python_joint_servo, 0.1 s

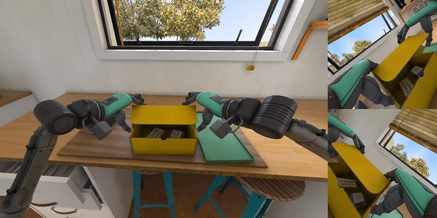R joints 54 59 -37 135 41 -57 41, 509 -102 163, 48 25 -84, 75 39 54, 90, tips 17 -5 124, 21 99 126, 4 102 125, -13 103 122, -28 101 104. L joints 33 27 -11 132 40 -73 8, 514 98 155, 46 -29 -84, -71 45 -55, 91, tips 18 5 124, 21 -99 126, 4 -103 125, -13 -103 122, -28 -101 104. Torso joints 225. Base. Head 0 22. Camera 160 0 398, 86 0 -51, 0 -100 0
right.servo_j([0.935, 1.027, -0.639, 2.355, 0.711, -0.993, 0.710])
right.gripper.move(0.090)
right.move_thumb(0.017, -0.005, 0.124)
right.move_index(0.021, 0.099, 0.126)
right.move_middle(0.004, 0.102, 0.125)
right.move_ring(-0.013, 0.103, 0.122)
right.move_little(-0.028, 0.101, 0.104)
left.servo_j([0.574, 0.474, -0.189, 2.309, 0.703, -1.267, 0.136])
left.gripper.move(0.091)
left.move_thumb(0.018, 0.005, 0.124)
left.move_index(0.021, -0.099, 0.126)
left.move_middle(0.004, -0.103, 0.125)
left.move_ring(-0.013, -0.103, 0.122)
left.move_little(-0.028, -0.101, 0.104)
torso.move(0.225)
base.move(0.000, 0.000, 0.000)
head.move(-0.001, 0.392)

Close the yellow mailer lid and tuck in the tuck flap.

right.servo_j([1.179, 0.950, -0.626, 2.309, 0.946, -1.326, 0.688])
right.move_thumb(0.016, -0.006, 0.124)
right.move_index(0.021, 0.103, 0.125)
right.move_middle(0.004, 0.103, 0.125)
right.move_little(-0.028, 0.102, 0.104)
left.servo_j([0.731, 0.499, -0.219, 2.221, 0.840, -1.441, 0.120])
left.gripper.move(0.093)
left.move_thumb(0.016, 0.007, 0.124)
left.move_index(0.021, -0.103, 0.124)
left.move_little(-0.028, -0.102, 0.103)
head.move(-0.003, 0.393)
